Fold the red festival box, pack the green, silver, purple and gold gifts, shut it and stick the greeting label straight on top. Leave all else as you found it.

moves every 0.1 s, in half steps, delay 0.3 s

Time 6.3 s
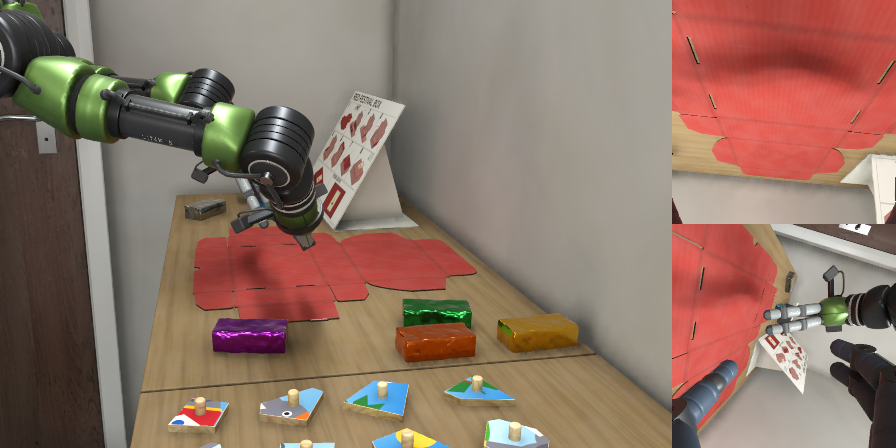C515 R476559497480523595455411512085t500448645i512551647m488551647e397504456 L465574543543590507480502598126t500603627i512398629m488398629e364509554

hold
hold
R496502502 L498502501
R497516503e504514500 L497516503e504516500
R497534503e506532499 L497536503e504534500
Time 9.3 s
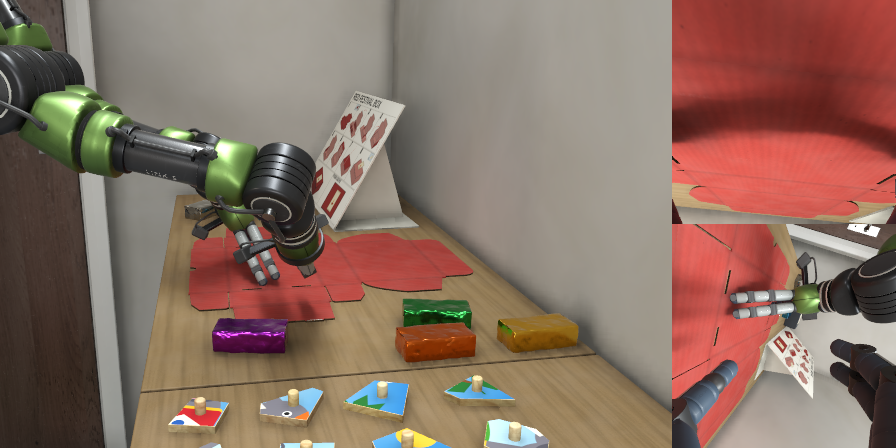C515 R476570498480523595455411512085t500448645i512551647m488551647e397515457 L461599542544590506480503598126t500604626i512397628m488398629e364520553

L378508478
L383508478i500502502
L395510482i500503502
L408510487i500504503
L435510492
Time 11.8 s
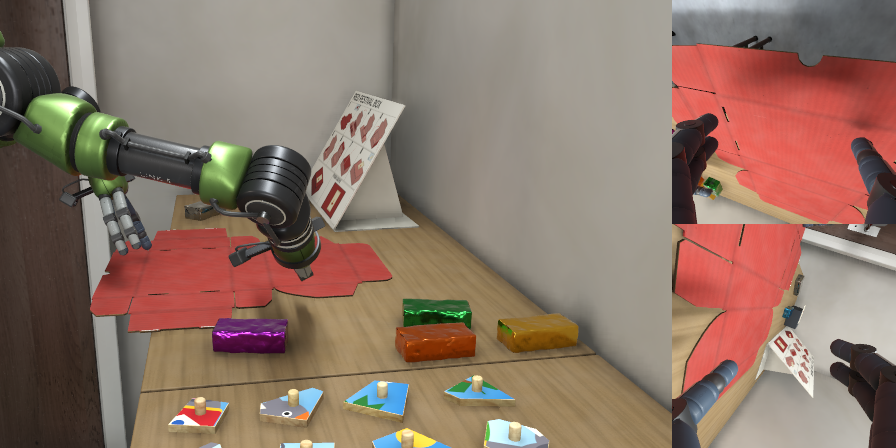C515 R475570497481523595455411512085t500448645i512551647m488551647e396515456 L408584531541588475493530595119t500569646i512434647m488434647e314533575

R496512502 L461506491482508499500t500488503i500508502m500508502
R495524502 L472524495487506501500t500497500i500501500m500502500
R495532502 L484542498t500494501i500505501m500506501
R494538505 L493554499t500486501i500512501m500511501
R494540507 L497560499t500499500i500501500m500501500
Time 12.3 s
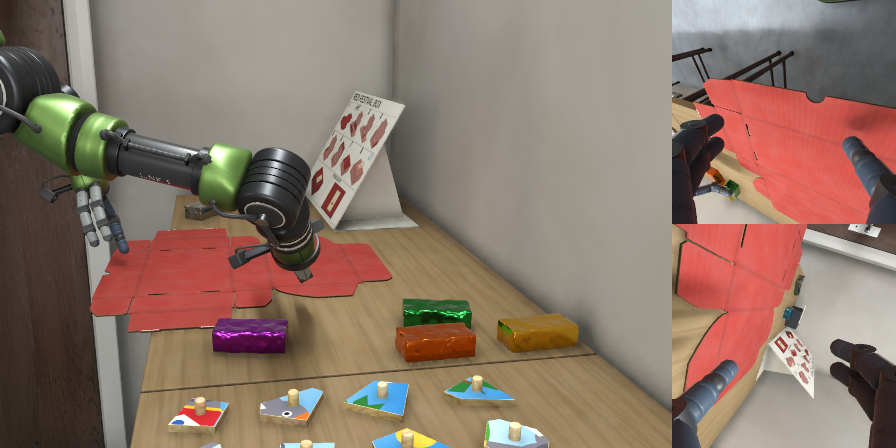C515 R475572497481523595455411512085t500448645i512551647m488551647e397515456 L399584529539584461498543590104t500560647i512440648m488440648e305531581

R492536517 L498552501t500506498i500495499m500495499
R487532530 L498532501t500512497i500492498
R482524552 Lt500510497
R475516575 Lt500507498m500498499
R472508589 L496500502
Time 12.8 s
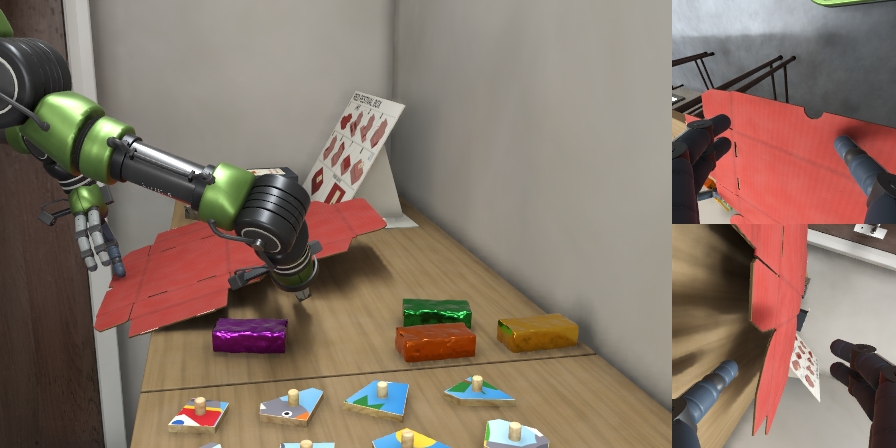C515 R474579498481523595455411512085t500448645i512551647m488551647e400512456 L398594528538583460499544590101t500559647i512441648m488441648e304531581

R469502593
R475498575 L501478502499500498500
R483496545 L508438503500500496500t500501500
L532420508502498484500
L566434516505496467500t500499500
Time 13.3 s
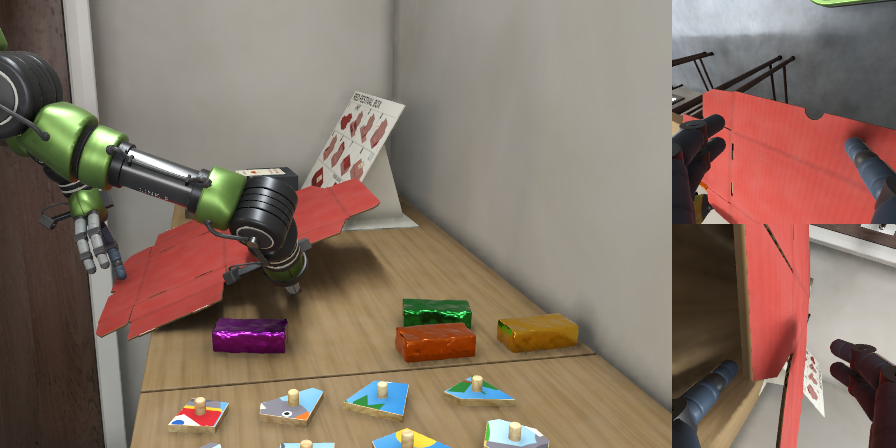C515 R470582514481523595455411512085t500448645i512551647m488551647e395517462 L398595528538583460499544590111t500566644i512438646m488438647e304531581

L594464523507494453500t500497501
L612488529509492443500
L597510526507494448500t500497501
L567534518505496463500
L531548510
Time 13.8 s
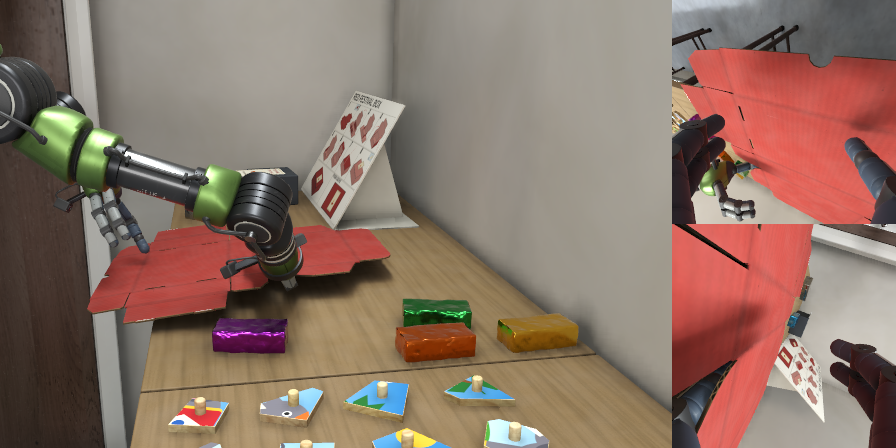C515 R468582518481523595455411512085t500448645i512551647m488551647e392518465 L412583532558573464506540591110t500565645i512438646m488438647e305531580

L506552504
Rt500501501 L496540502
L494532501500500500500
Lt500502500
Rt500504501 Lt500503500
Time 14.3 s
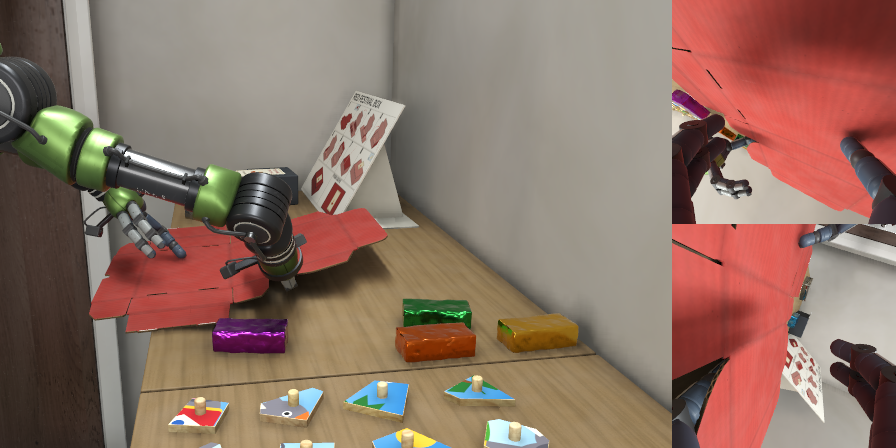C515 R468582518481523595455411512088t500446645i512551647m488551647e392518465 L421589535570563468511535593107t500561646i512438646m488438647e307532579

Rt500505501 Lt500504500
R501498502t500505500 Lt500505500
Rt500505500
Rt500505500 Lt500506499
R501494502501500497500
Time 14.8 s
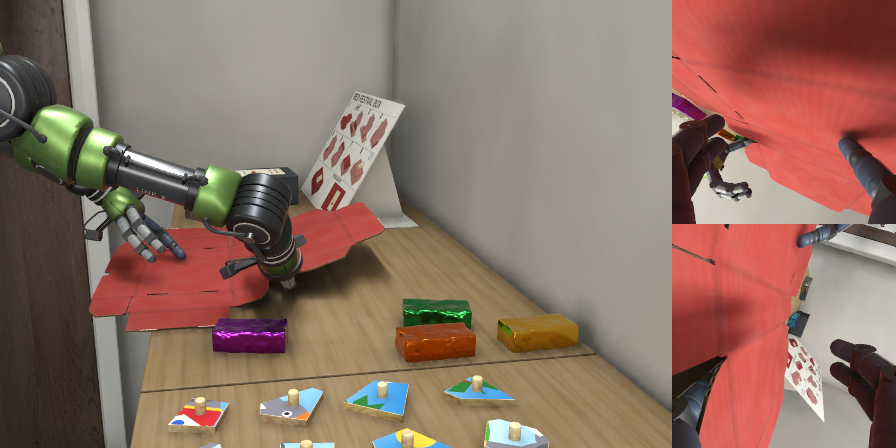C515 R468582518481523595456411512087t500446646i512551647m488551647e393518465 L421590535571563470511532594105t500560646i512438646m488438647e308532579

R500482500506500495500t500505500 Lt500507499
R495468498515500489500 Lt500507499
R482454489527496481500 Lt500507499
R466446483538494476500 Lt500508499
R450446477539492476500
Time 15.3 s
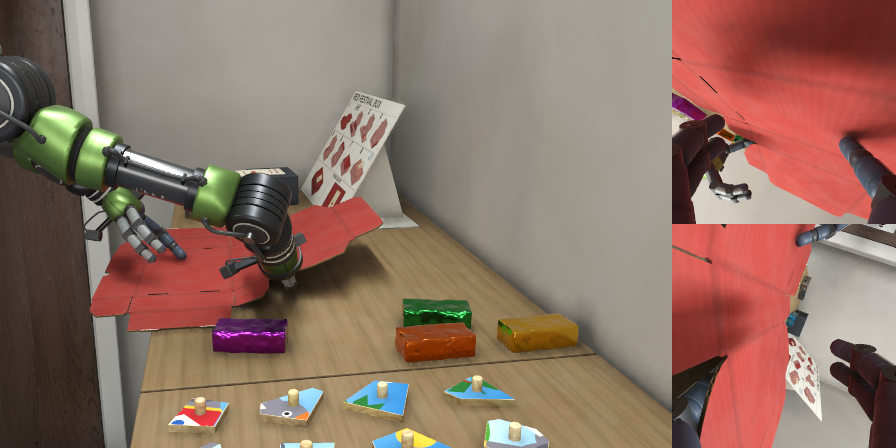C515 R468580518481520596454412509085t500448645i512551647m488551647e391519464 L422590535571563470511532594106t500561646i512438646m488438647e308532579

R440448474538492476500 Lt500508498
R429456475534494478500 Lt500508498
R419464477527494477500 Lt500508498
R410476486507498471500 Lt500509498
R402488492485504463500
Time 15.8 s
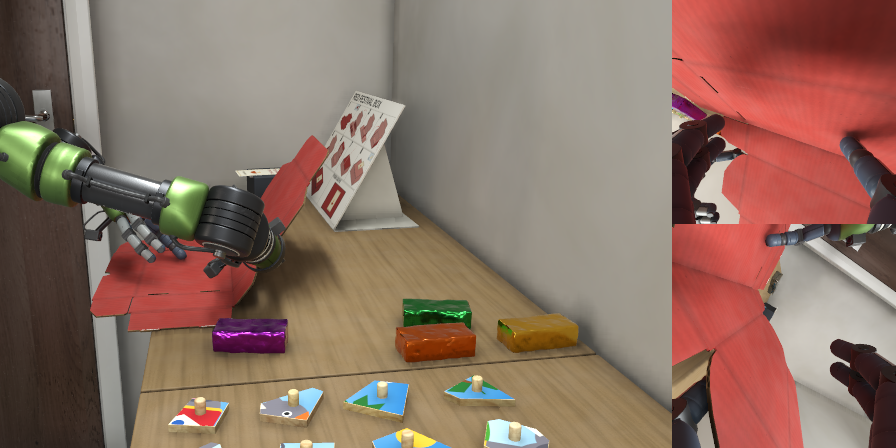C515 R458569514478498598440422485086t500448645i512551647m488551647e380525461 L422590534571563470511532594107t500562646i512438646m488438647e308532579

R396500499469508455500
R395514501461510452500
R401526503461510452500 Lt500509498
R420532503467510460500t500503501i500496500m500496500
R479516503490504487500t500501500
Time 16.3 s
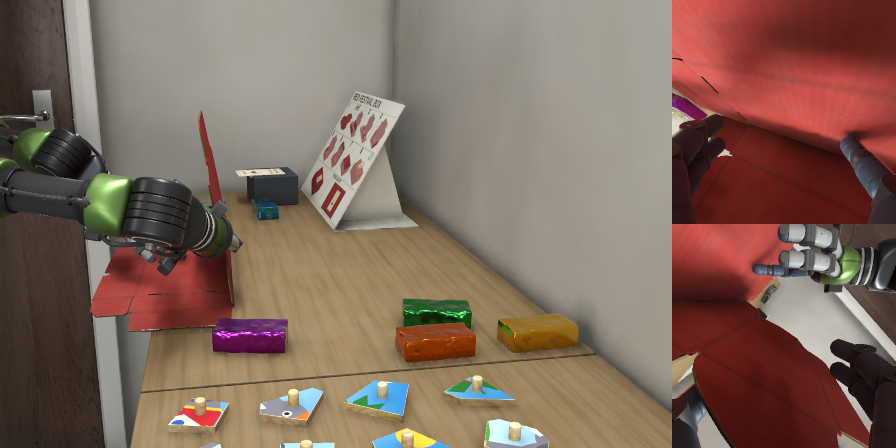C515 R441567511480510598423437490085t500448645i512551647m488551647e358532462 L421590534571563470511532594108t500562646i512438646m488438647e308532579

R545494502515496518500t500499500i500492500m500492500
R597484502535490543500t500505500i500497500m500497500 Lt500509497
R622490504543486555500t500507500i500497500m500497500
R629504508538488555500t500509500i500497500m500497500
R628518512524494548500t500508500i500495500m500495500 Lt500509498
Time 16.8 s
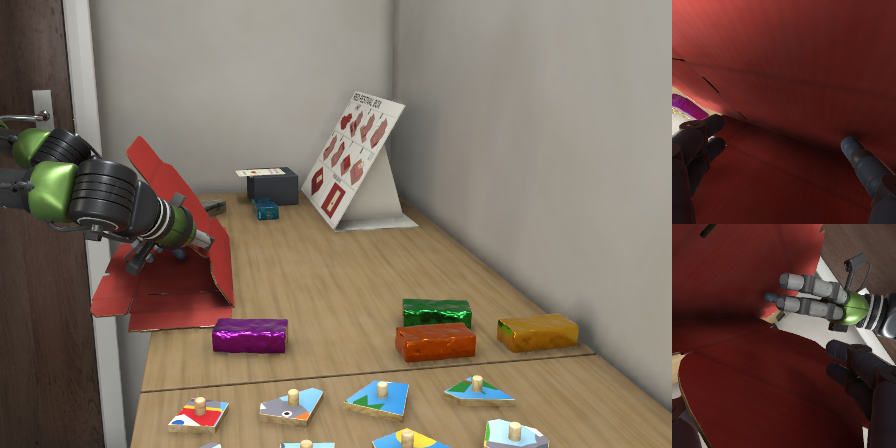C515 R436569512484519597417445497078t500449646i512545647m488545647e346533463 L421589534571563469512533594108t500563646i512438646m488438647e308532579

R600536503497502537500t500508499i500493499m500493499 L490522507488508508500t500510498
R562554483466512526500t500509499i500492499m500492499 L484520509488520512500
R531566462443518519500t500510499i500491499m500491499 L480518514485532516500
R515572451432520515500t500511498i500490499m500490499 L478518514484538518500
R512560449441518511500t500511498i500490499m500490499 L476518515483540516500
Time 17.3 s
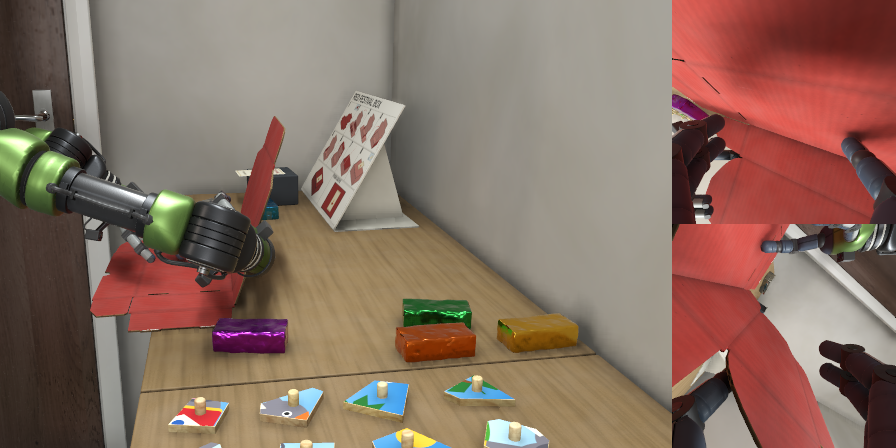C515 R458572513478497597438423484061t500461645i512539646m488539646e380525461 L421589534570564468513533594108t500563645i512438646m488438647e307532579

R506544449457512506500t500510498i500490499m500490499 L476518515484540518500
R486510458475506503500t500510499i500491499m500490499 L477518517484540518500
R455478472t500509499i500491499m500491499 L479518516484540518500
R433460497t500509498i500491499m500491499 L479518516484540518500t500509498
R428458521t500509498i500491499m500491499 L478518514485540520500
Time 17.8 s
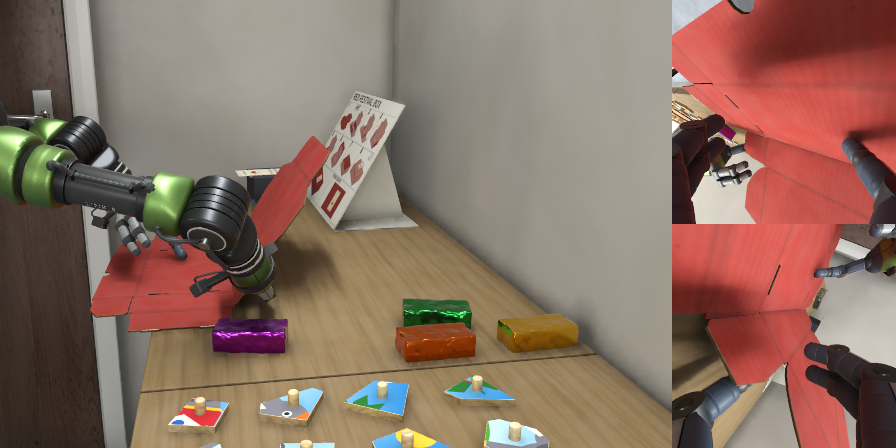C515 R461585501488535593446419523030t500477643i512524645m488524645e376526460 L418588536551567446537539584109t500563645i512438646m488438647e302531577

R439466545t500493503i500505502m500505502 L479518516485540520500
R453474561t500489505 L481518515486540522500
R471490568t500488504 L481518515486540522500
R493506571t500492502 L481518515486540522500
R512522565 L482520515486542522500
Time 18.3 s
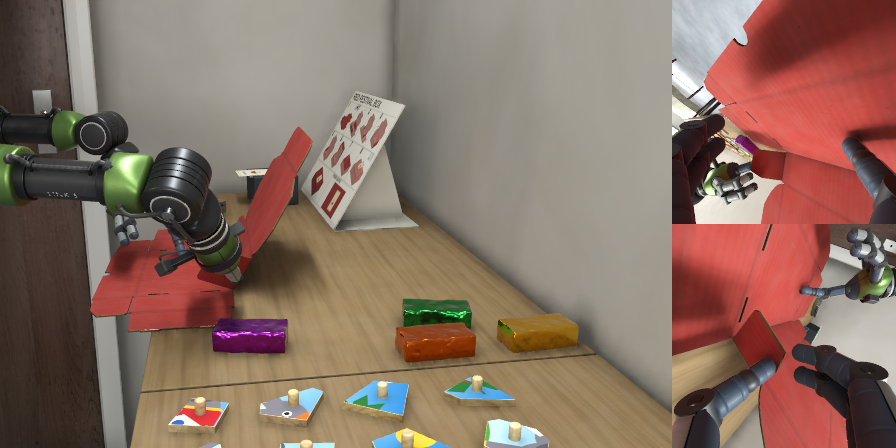C515 R450578504488537592446420525020t500481644i512518645m488518645e363531462 L416587539531567433554546571109t500563645i512438646m488438647e303531573

R525532555 L482520515487542524500t500509499
R524530538t500499500 L484520514487542524500
Rt500501500 L483520512487540525500
R484486498t500502500 L484520507488534523500
R448444477501502502500t500502500 Lt500511497
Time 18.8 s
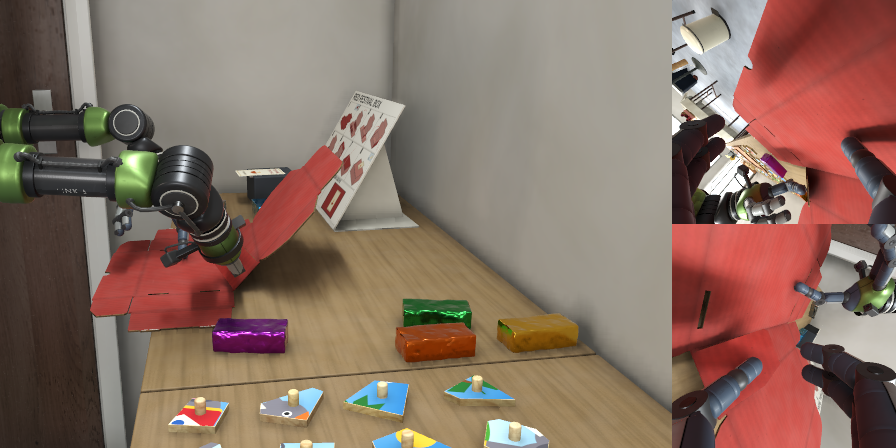C515 R450582518488536592446420525035t500471646i512523646m488523646e363530465 L414586543503565424569554549108t500563646i512438646m488438647e315533571

R414426464503502512500t500502499
R393436458505502526500t500502499 L481524493
R384466458508502542500
R381494459511504559500t500501500 Lt500511497
R379512460513506567500 Lt500510497
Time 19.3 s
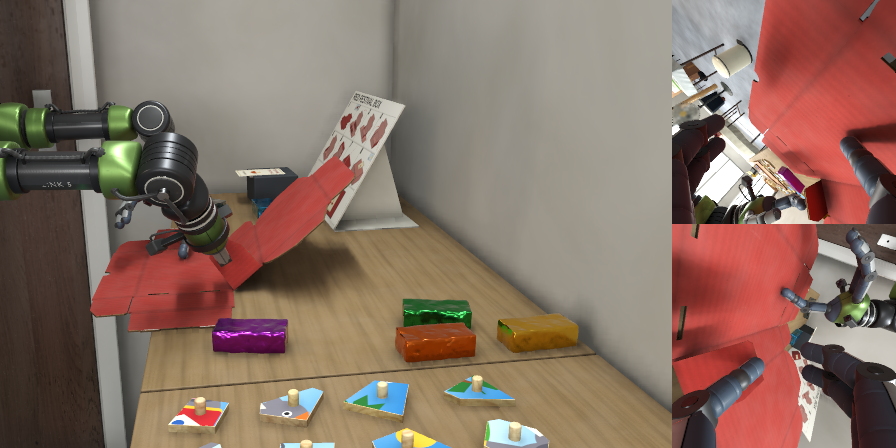C515 R442574515488536593449418525033t500473646i512524646m488523646e356532464 L414585545490563423573558538108t500563646i512438646m488438647e321533571

R377520461514506570500
R377522461515504572500
R377526461514504570500
R388544470512504560500 Lt500510497
R404574482509502544500
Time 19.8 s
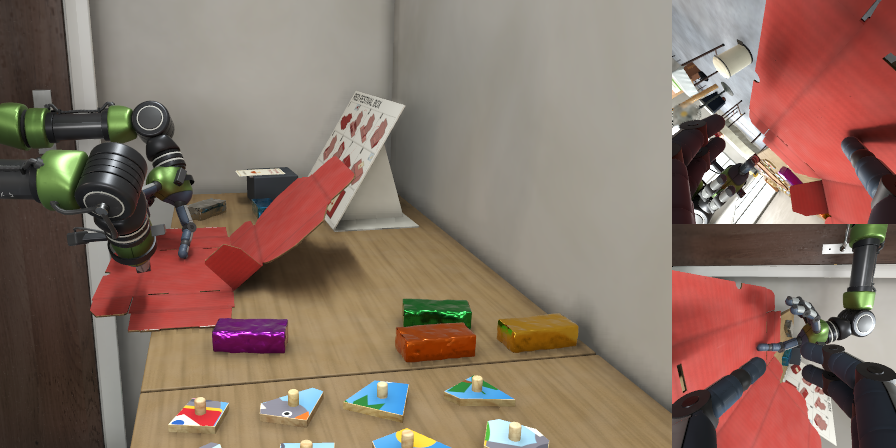C515 R416573507480521596488402519032t500475646i512524646m488524646e342533463 L413585545490563423573557537108t500563646i512438646m488438647e321533571

R432600496505500526500 Lt500510497
R461614502
R485594505
R497556503
hold
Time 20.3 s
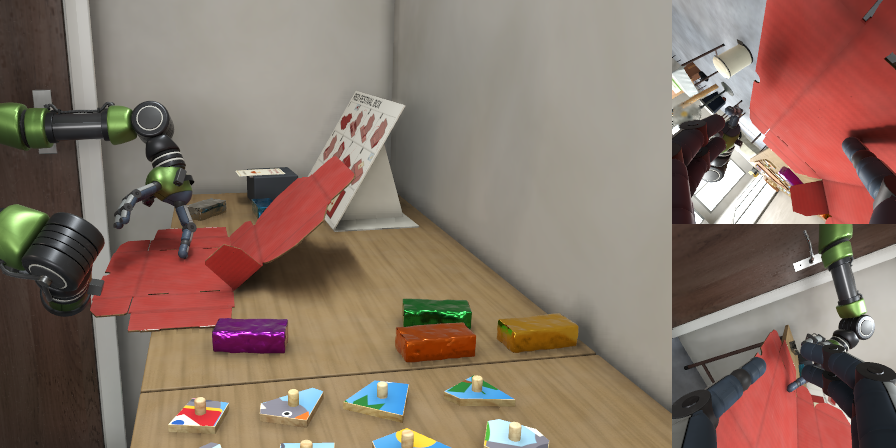C515 R395589502477505597524403511031t500475646i512524646m488524646e335533464 L413585545490563423573557537109t500564645i512438646m488438647e321533571

hold
R500500500
hold
R509500500
R540502506 Lt500509498
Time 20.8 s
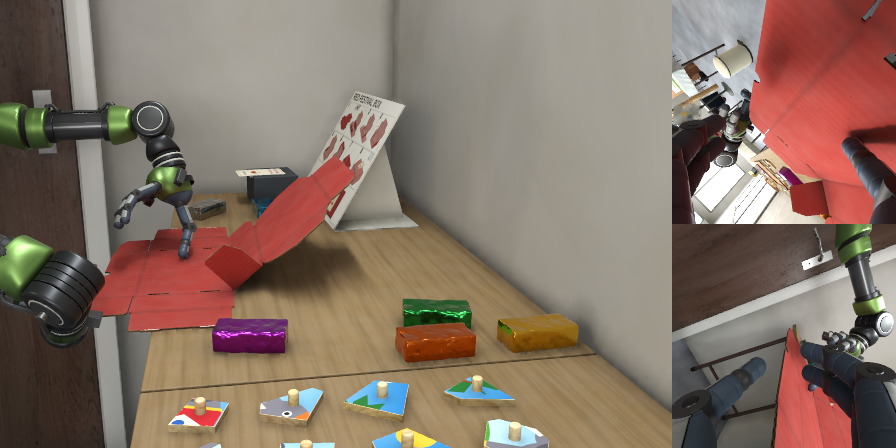C515 R395596502477506597524404511031t500475646i512524646m488524646e338533464 L413585545490563423573558537109t500564645i512438646m488438647e321533571

R567498512
R561476510504504498500
R537452505507508497500
R518440501509510496500
R516436502511512495500t500502499
R528442505509512496500t500506499 Lt500510498
